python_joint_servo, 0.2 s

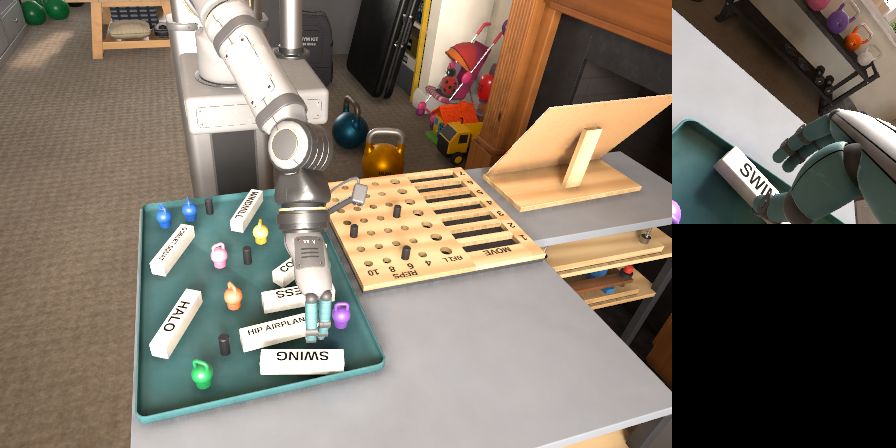R joints 14 68 32 62 110 -30 -125, 687 24 82, 0 1 -100, 98 -18 0, 33, tips 12 17 105, 17 62 106, 4 62 106. Torso joints 515. Base. Camera 1096 -95 548, -76 26 -60, 29 96 5
arm.servo_j([0.249, 1.193, 0.563, 1.074, 1.924, -0.528, -2.182])
arm.gripper.move(0.033)
arm.move_thumb(0.012, 0.017, 0.105)
arm.move_index(0.017, 0.062, 0.106)
arm.move_middle(0.004, 0.062, 0.106)
torso.move(0.515)
base.move(0.000, 0.000, 0.000)

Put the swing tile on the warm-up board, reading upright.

arm.servo_j([0.225, 1.285, 0.552, 0.929, 1.932, -0.564, -2.192])
arm.move_thumb(0.012, 0.016, 0.105)
